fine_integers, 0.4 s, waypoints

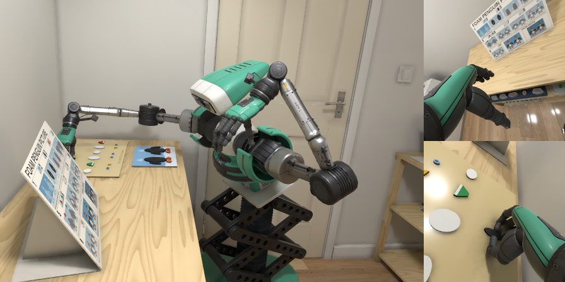R 683 -406 3, 0 1 -100, 52 86 1, 5, tips 18 33 106, 18 61 107, 7 44 67, -10 41 59, -22 41 54. L 339 330 272, 1 0 -100, -100 1 -1, 96, tips 15 12 123, 21 -106 124, 4 -106 125, -13 -107 122, -28 -104 102. Base. Camera 853 1108 561, -47 -83 -29, -88 48 7
68335,-40590,304,-8427,-30183,-180,472,1778,3289,10558,1840,6122,10732,665,4401,6668,-992,4125,5950,-2168,4073,5398,33884,33048,27249,-22098,22241,-118,9600,1507,1202,12308,2108,-10568,12423,400,-10622,12529,-1252,-10690,12154,-2812,-10439,10221,0,0,0

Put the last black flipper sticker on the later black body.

68395,-40607,1326,-8431,-30185,-188,101,1778,3589,10458,1892,5875,10640,666,4425,6667,-1001,4145,5930,-2133,4071,5386,33871,33038,27264,-22096,22240,-124,9600,1507,1202,12308,2108,-10567,12423,400,-10620,12530,-1252,-10690,12154,-2812,-10438,10221,3,-7,0
